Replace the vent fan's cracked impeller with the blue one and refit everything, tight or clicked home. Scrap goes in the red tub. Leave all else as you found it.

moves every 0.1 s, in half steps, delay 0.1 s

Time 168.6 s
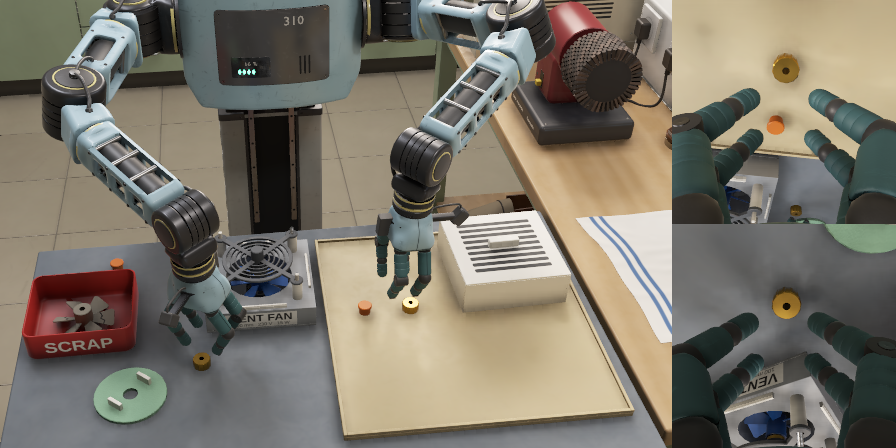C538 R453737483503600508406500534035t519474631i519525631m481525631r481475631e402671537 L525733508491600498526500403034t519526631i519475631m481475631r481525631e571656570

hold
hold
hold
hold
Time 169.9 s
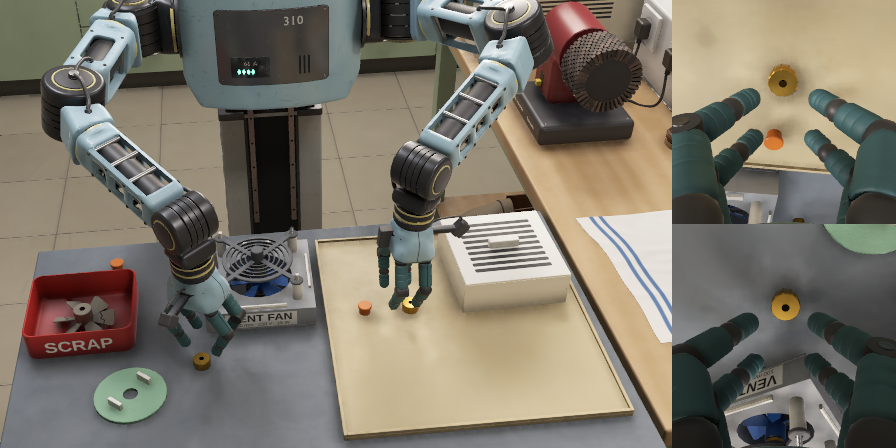C538 R453739483503600508406500534035t519474631i519525631m481525631r481475631e402672537 L525737507492600498525500403034t519526631i519475631m481475631r481525631e571658569

R497538503t500504500i500495500m500496500r500504500 L499538503t500496500i500505500m500505500r500495500
R499524503 L499524503
Rt500504500i500495500m500496500 Lt500496500m500505500
Rt500504500i500495500m500496500r500504500 Lt500496500i500505500m500505500r500495500
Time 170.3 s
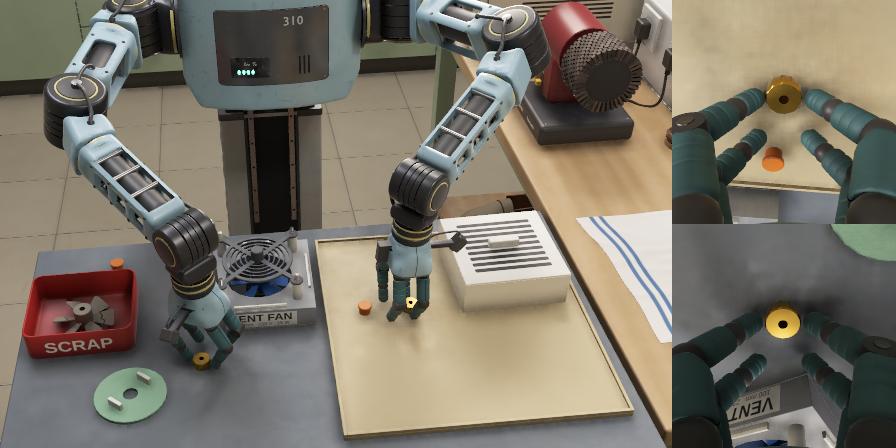C538 R452745483503600508406500534028t519477631i519521631m481522631r481478631e403675537 L525744507492600498524500403027t519522631i519479631m481479631r481522631e570661568

Rt500504500m500496500 Lt500496500
Rt500504500r500504500 Lt500499500i500501500m500501500r500499500
Rt500501500i500496499r500502500 Lt500497499i500506498m500506498r500495498
Rt500504499i500491497m500493498r500506498 Lt500494498i500510497m500509497r500491497
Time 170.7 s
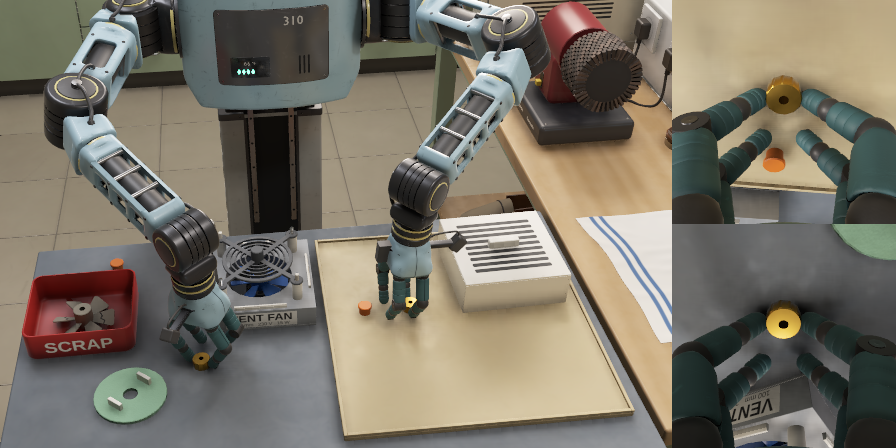C538 R452745483503600508406500534022t519481631i519519631m481518631r481482630e403675537 L525744507492600498525500403023t519520631i519480631m481482631r481518631e570661568

R499496503t500504498i500489496m500492497r500507497 L501498502
R499486503t500507498i500489496m500492497r500508497 L501488502t500494498i500510497m500506498r500494498
R499474503i500490497r500505499 L501474502m500504499
R499462503 L499460503
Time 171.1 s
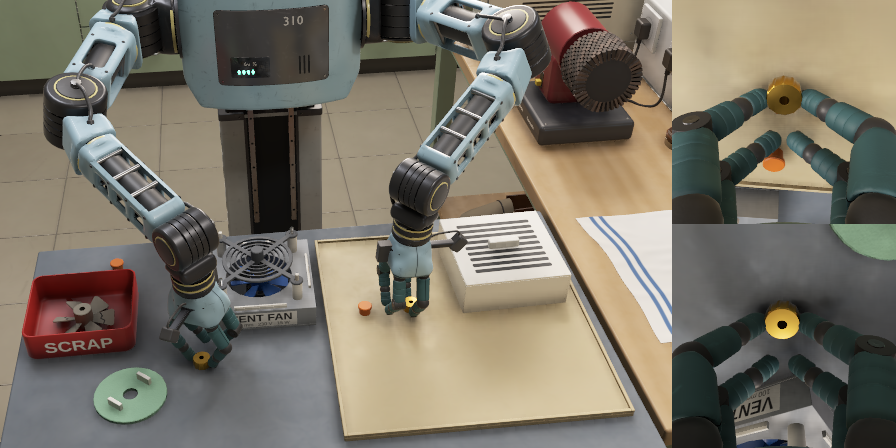C538 R452744483503600508406500534020t519481631i519517631m481510628r481489628e402675537 L525743507492600498525500403020t519519630i519482631m481491628r481510628e570661568

R499456503m500499500 L499456503r500499500e497478503
R499466503 L499466503
R499482503
hold
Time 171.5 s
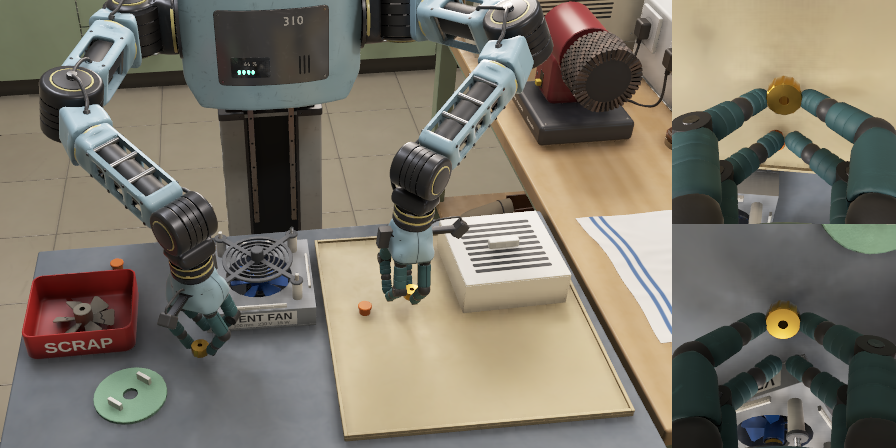C538 R452738483503600508406500534020t519481631i519518631m481509628r481491628e402672537 L525736507492600498525500403020t519518630i519482631m481493628r481509628e570657569

hold
hold
R500466504 L496464506
R499434509500494500500 L489430509500496500500
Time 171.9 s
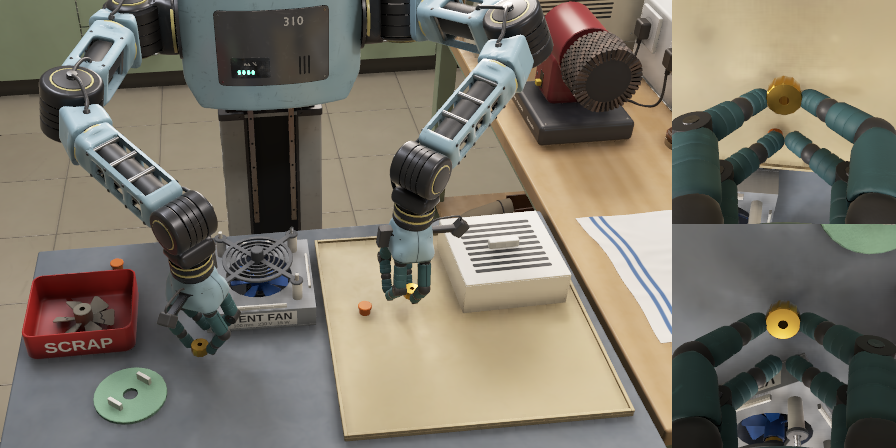C538 R452738483503600508406500534020t519481631i519518631m481509628r481491628e402672537 L525736507492600498525500403020t519518630i519482631m481493628r481509628e570657569

R495416515497466499500e489456504 L466398518500476500500
R491422521495434498500 L442392528502452499500
R487436520492406497500 L411416542501424497500
R484450519492392497500 L389450551503404497500
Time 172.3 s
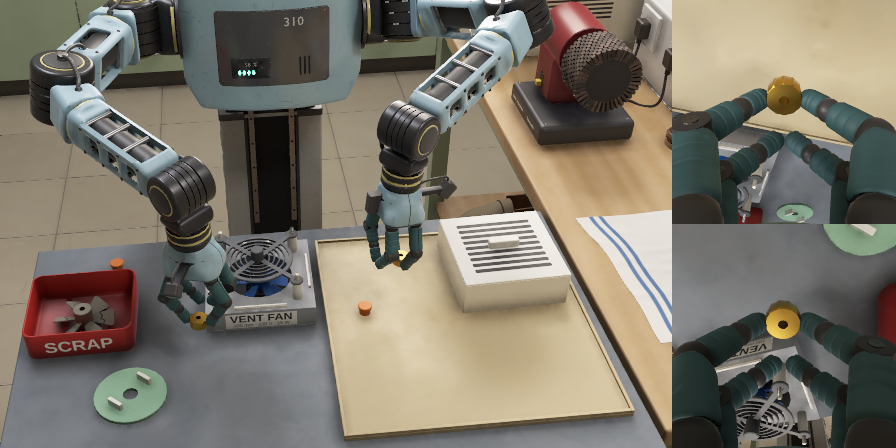C538 R452725485502600506401501511020t519481631i519518631m481509628r481491628e399666538 L519720510492600497541500409020t519518630i519482631m481493628r481509628e570650572

R483460517495386498500 L378478560502390499500e433442484
R486468519496384500500 L376492563501386502500e422444484
R490474519496382500500 L382496567501394502500
R494478522494382500500 L391498566499408503500
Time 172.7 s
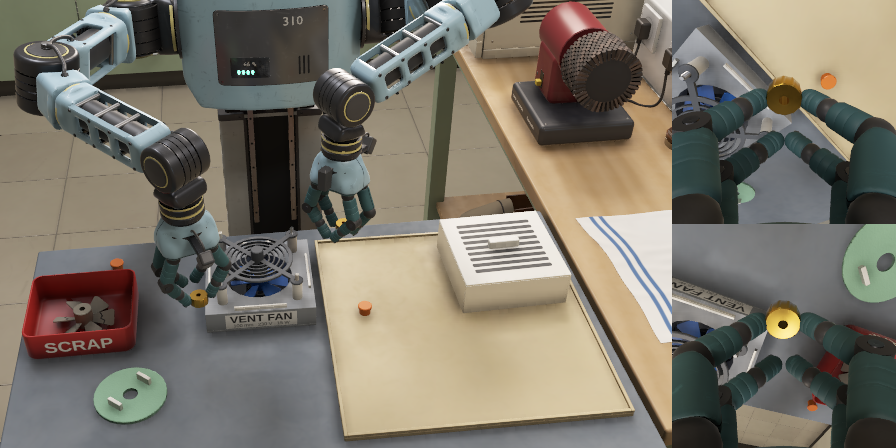C538 R449718488500600503417502445020t519481631i519518631m481509628r481491628e394662540 L498715520497600493588499453020t519518630i519482631m481493628r481509628e560640570

R497484520494382502500 L409500558499430503500
R499490520495384504500 L428500546499452503500
R504494520498384505500 L455500529
R508496520498384505500 L480500515501490502500
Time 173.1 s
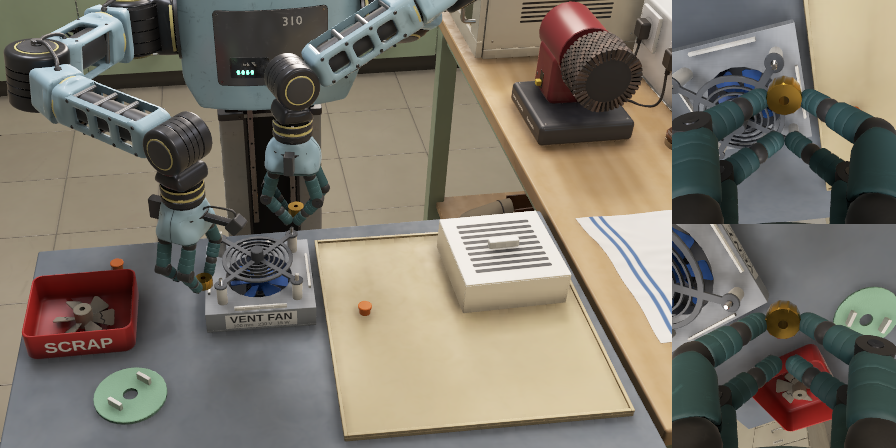C538 R448715491498600499474499404020t519481631i519518631m481509628r481491628e391662541 L483715529500600491600499492020t519518630i519482631m481493628r481509628e547633569

R514496524499384507500
R518498527499384507500e502496499
R521498535500388506500e502496499
R519498537500400506500e502496499
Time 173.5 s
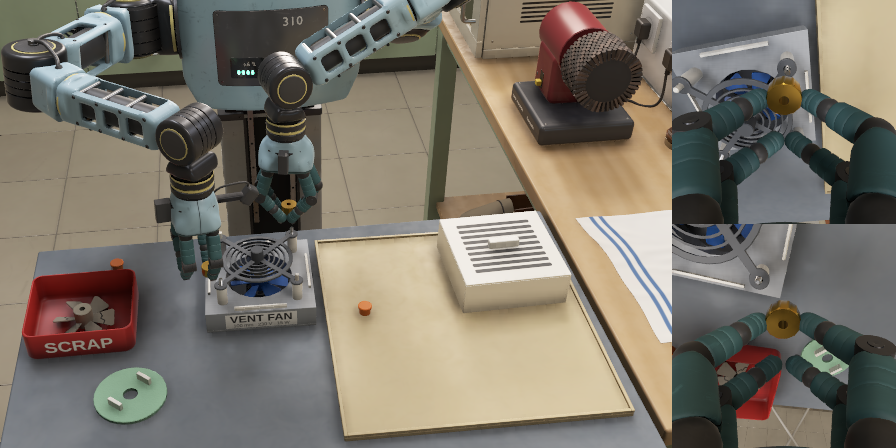C538 R451715495496600496543498410020t519481631i519518631m481509628r481491628e390662541 L481715530500600492600500494020t519518630i519482631m481493628r481509628e544632568

R514498529500434506500e502500499
R507498517e504500499
R503498507501490502500e504502499
Re504502499
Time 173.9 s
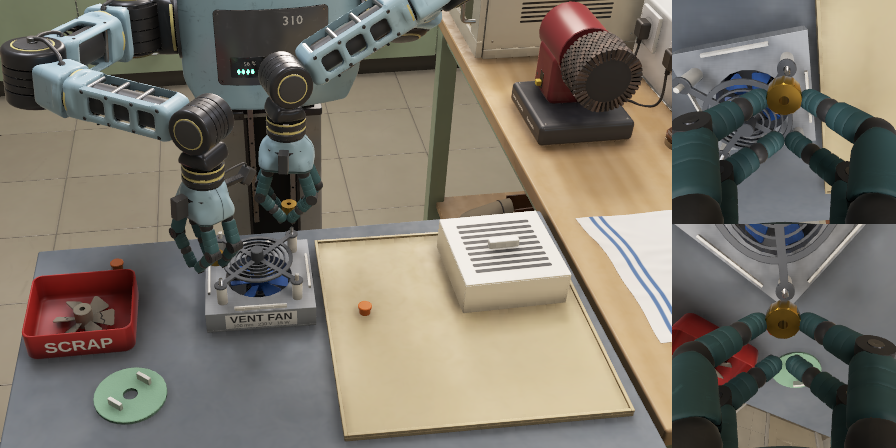C538 R453715499494600494573500432020t519481631i519518631m481509628r481491628e390661541 L481715530499600492600500494020t519518630i519482631m481493628r481509628e545632568

hold
R501502502499498498500 L501500502500496500500
R504516500499488498500 L506516504500476500500
R507532501499480498500 L512532504498458501500
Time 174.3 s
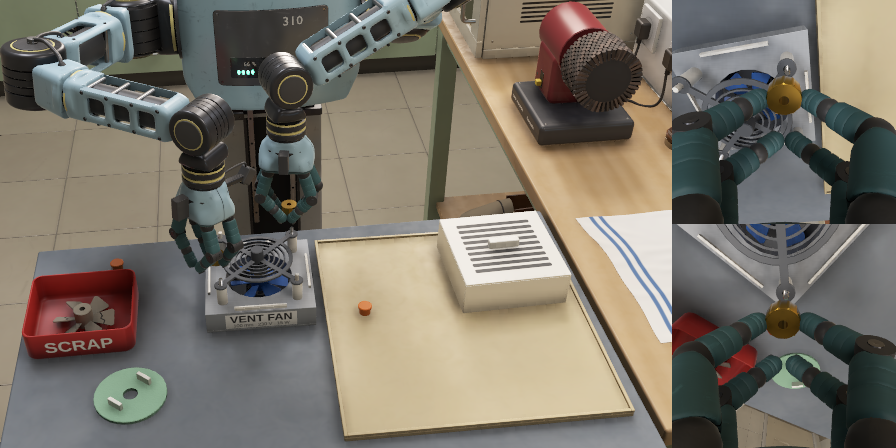C538 R453715499495600494574500433020t519481631i519518631m481509628r481491628e389661541 L481716530500600492600500495020t519518630i519482631m481493628r481509628e545632568

R507540501500482500500 L510540504498462501500
R505538502 L508538503
R503530501500496500500 L501528504
R501520502 L501520504500498500500
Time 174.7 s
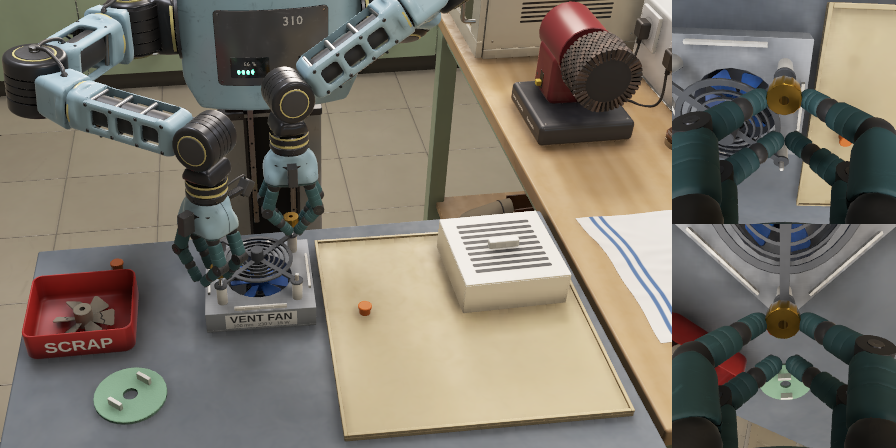C538 R454722499496600494580500440020t519481631i519518631m481509628r481491628e390664541 L483722530501600491599500515020t519518630i519482631m481493628r481509628e543632568

R501516502 L501516504
R501516504 L501518504
R501512502 L501514502
R501506502
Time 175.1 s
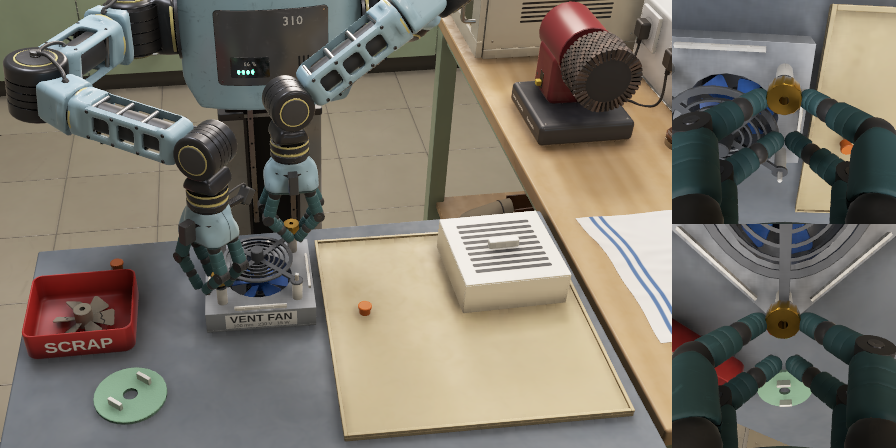C538 R454725499496600494580500440020t519481631i519518631m481509628r481491628e390666541 L483726530501600491599500515020t519518630i519482631m481493628r481509628e542634567

hold
hold
R494502507506546493500t500509497i500484494m500495498r500505498 L492502501510548498500t500491497i500515495m500505498r500495498
R490502513511592489500t500512496i500480492m500491496r500509496e485502506 L486502502516594498500t500488496i500519493m500509496r500491496
R488502518510626487500e481498507 L482504503516628498500r500491496
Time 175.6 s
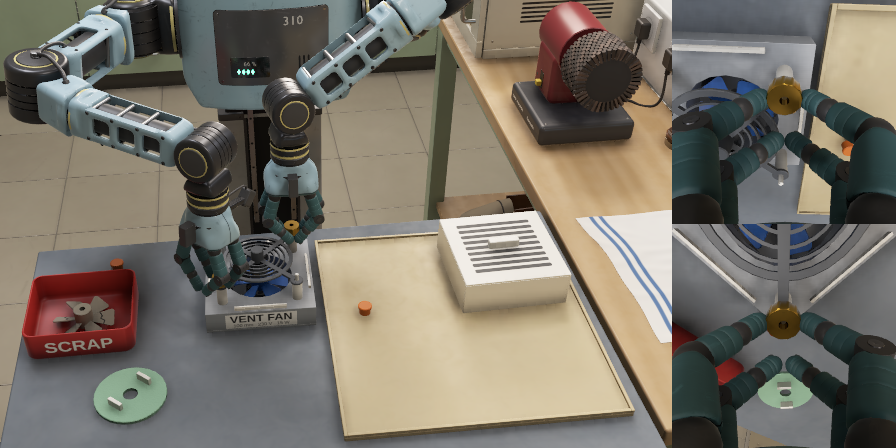C538 R454726499496600495577499436020t519482630i519518631m481508628r481491628e390666541 L483726530501600492600500509019t519518630i519482631m481493628r481508628e542635566

R491500521506636493500 L482502509508636499500t500487496
R494500524501638497500t500510496i500482493m500496498r500504498 L484500515502638499500t500488496i500518493m500506497r500493497
R501500523500638500500t500509497i500484494m500497499r500502499 L486500519500638500500t500490497i500517494m500505498r500495498
R505500524500638500500i500485495m500498500 L491500521500638500500t500491497i500516494m500504498r500496498
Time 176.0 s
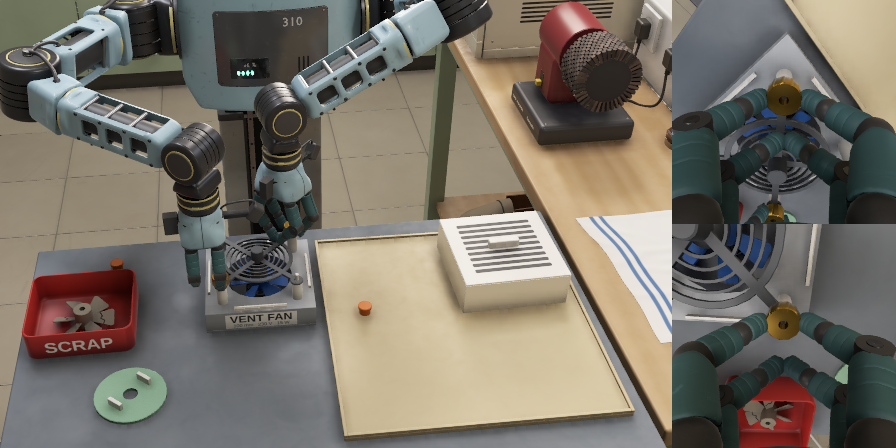C538 R452726502500600500508500400019t519482630i519517631m481506627r481494627e386666542 L479727531500600500576500435019t519517630i519482631m481495627r481507627e544643562

R509500522500638500500 L494500524498638501500t500492498i500514495m500502499r500498499e508518493
R515498520502638499500 L501500523498638501500t500493499i500513496m500501500r500499500
R517498517502636499500 L505500524498638501500i500512496m500501500
R520500513502636499500t500509498m500498499r500501500 L509500522498640501500t500494498i500511496m500499500r500501500
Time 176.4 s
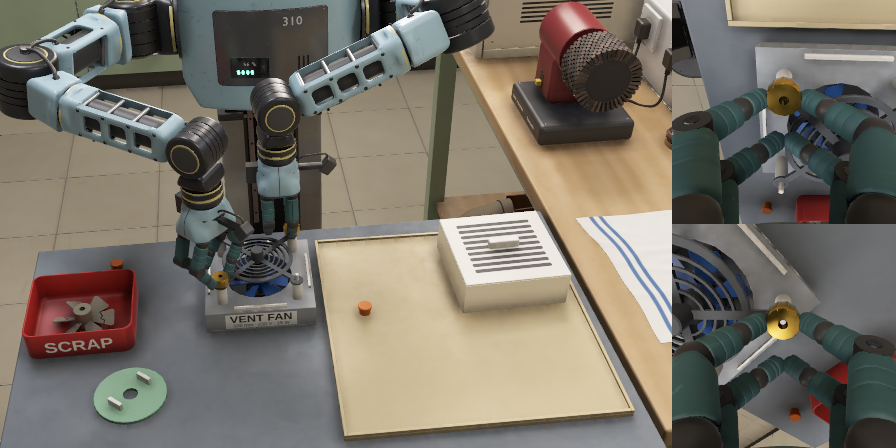C538 R453726506500600500432500427019t519482630i519517631m481506628r481493627e386665542 L477727535500600500502500400019t518518631i519482631m481494628r481507628e546646561

R523500508500638500500t500508498i500487495m500499499 L513502521498640501500t500496499i500508498m500497501r500502501
R523500504500638500500i500488496m500500499r500499500e521488494 L517502517497638499500t500497499i500507498m500496501r500504501
R523500499500638500500t500506498i500490497m500502501r500498501e523490493 L520502513499638498500t500498499i500506498m500495501r500505501
R521500494500638500500t500505499i500492498m500504502r500496502e525492492 L523500508499638498500i500505499m500496502r500505502
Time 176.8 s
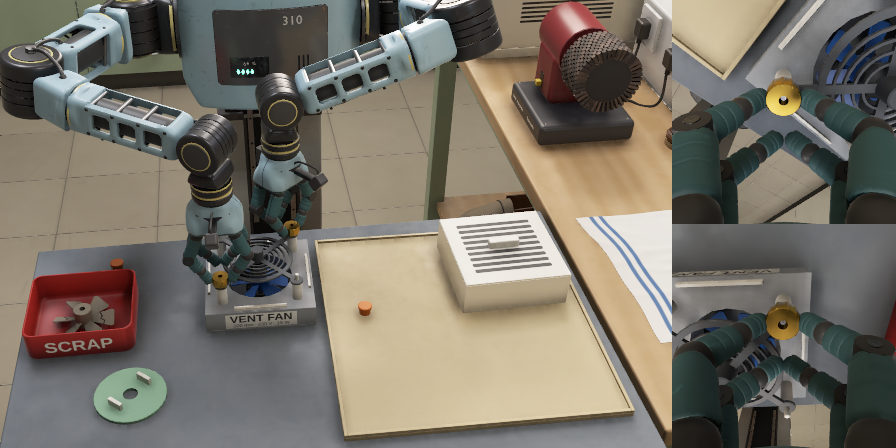C538 R457726508500600500400500502019t519482631i519517631m481507627r481492628e388664541 L479727539500600500427500432020t518518631i519482631m481491628r481509628e550650560

R520500490500638500500e525496492 L524500506500638500500i500505498m500498501r500502501
R516500487500638500500t500504499i500492498m500503501r500497501e525498492 L523500499500638500500t500494498i500510497m500503499r500496499
R513500484500636500500t500503499i500493498m500503501r500497501e523498493 L525500497500638500500t500490497i500515494m500510496r500490496
R510500481500636500500i500494498m500503501r500497501e520492496 L522500491500638500500t500488496i500518493m500512495r500488495
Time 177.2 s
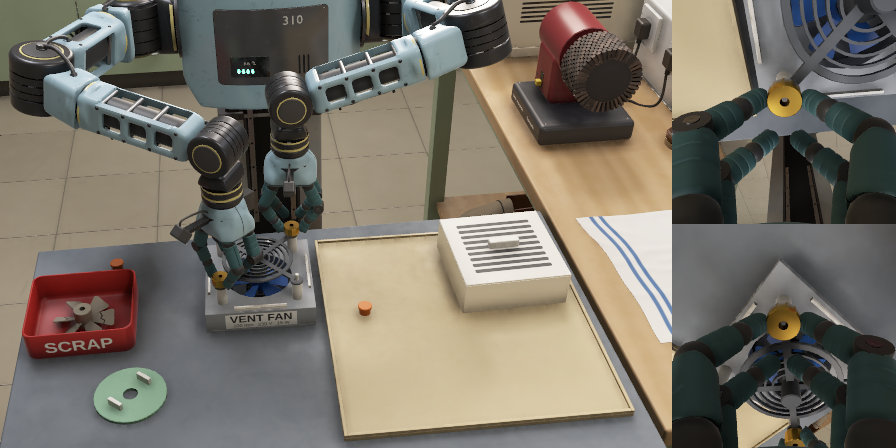C538 R460726506500600500434500575020t518482631i519518632m481510629r481489629e392663540 L483727540500600500400500509020t518519631i519482631m481488630r481512630e554653561

R505500481499638498500t500502500i500495499m500503501r500497501e516496496 L519500488498640501500i500517493m500508496r500492496
R501498480499638498500t500503499i499494498e512496497 L516500485498640501500t500490497i500514495m500503498r500497498
R496500480500638500500t500504499i499492498m500499500r500501500e510496498 L512500482498638501500t500492498i500511496m500501500r500499500
R491500482500636500500i499493498m500499500 L507500480500638500500t500493498i500510496m500499500r500501500
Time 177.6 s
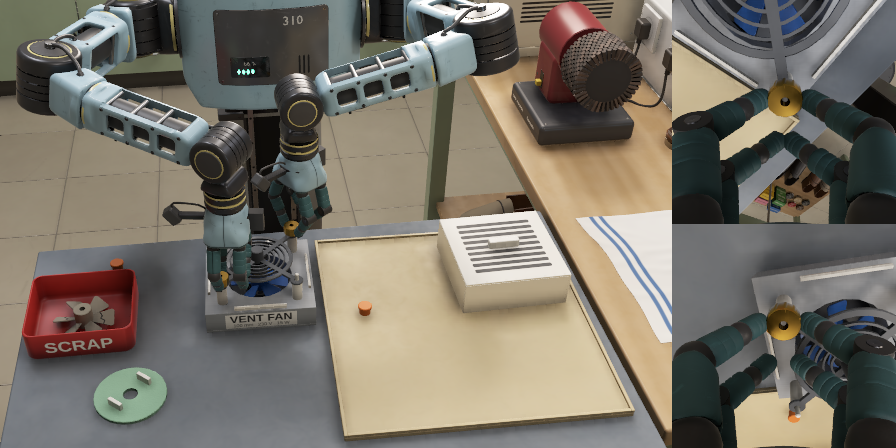C538 R461726502500600500512500599021t518481631i519518632m481513630r481486630e395662540 L486727538500600500441500581019t518518631i519483631m481494627r481507627e557657562

R487498484500636500500t500503499i499493498r500501500 L504500479499638498500i500509497
R484498487500636500500i499493498m500501500r500499500 L498500479499638498500t500494498i500508497m500499500r500501500e491512493
R481500490500638500500t501502499i499494498r500498500 L494500481498638501500e489508494
R480500493500638500500i499495498m500502500 L491500482498638501500t500492498i500511497m500502500r500499500
